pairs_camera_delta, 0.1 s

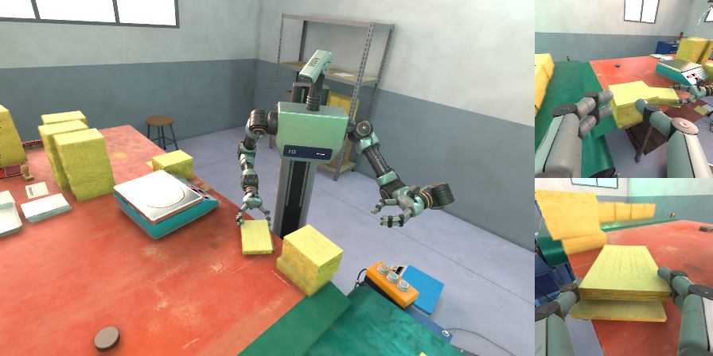R -54 189 1214, 12 74 -66, -97 -5 -22, 103, tips 0 -61 145, 12 54 147, -12 63 146. L 377 124 954, -94 29 -16, -29 -50 82, 30, tips 0 24 146, 12 -23 147, -12 -23 147. Camera 1591, 9 -86 -50

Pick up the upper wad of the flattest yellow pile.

R: position x=-6 y=+9 z=-7 rotation rx=+0.0 ry=+0.0 rz=+0.0 grip=-13 thumb thumb_x=+0 thumb_y=+3 thumb_z=+1 index index_x=+0 index_y=+3 index_z=+0 middle middle_x=+0 middle_y=-7 middle_z=+1 | L: position x=+0 y=+0 z=+0 grip=+1 thumb thumb_x=+0 thumb_y=+0 thumb_z=+0 index index_x=+0 index_y=+0 index_z=+0 middle middle_x=+0 middle_y=+0 middle_z=+0
